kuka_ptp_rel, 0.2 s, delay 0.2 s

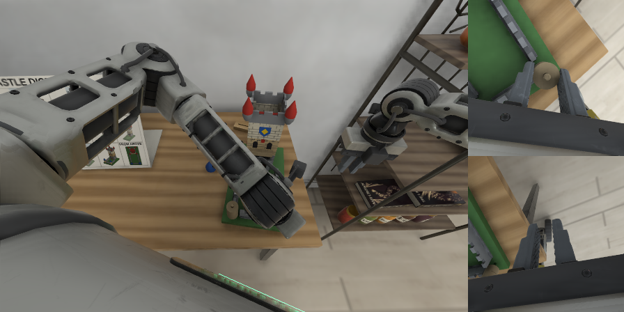R joints 81 40 -91 97 -98 84 46, 460 -171 133, 0 -1 -100, 20 -98 1, 18. L joints 82 12 -114 126 43 -74 92, 297 -30 92, 34 -22 -91, -55 -84 -1, 31. Torso joints 461. Base. Head 20 53. Camera 110 26 526, 57 21 -79, 34 -94 0

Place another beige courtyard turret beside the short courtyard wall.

L: PTP_REL {A1 -0.93, A2 -0.12, A3 -0.69, A4 -0.75, A5 -1.15, A6 0.37, A7 0.04}
L: GRIP(20.9)
